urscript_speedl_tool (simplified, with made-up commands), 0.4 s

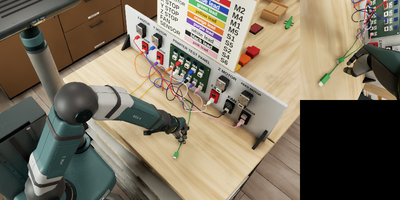R 133 967 560, 39 87 -29, 34 16 93, 2, tips 15 35 124, 16 60 125, 6 44 75. Base. Camera 1009, -1 78 62, 100 1 0

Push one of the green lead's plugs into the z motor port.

speedl(in_tool([0.043, 0.004, 0.021, 0.01, -0.01, -0.06]), a=5)
rq_move(248)
set_thumb([0.000, 0.000, 0.000])
set_index([0.000, 0.000, 0.000])
set_middle([0.000, 0.000, 0.000])
set_base([0.000, 0.000, 0.000])
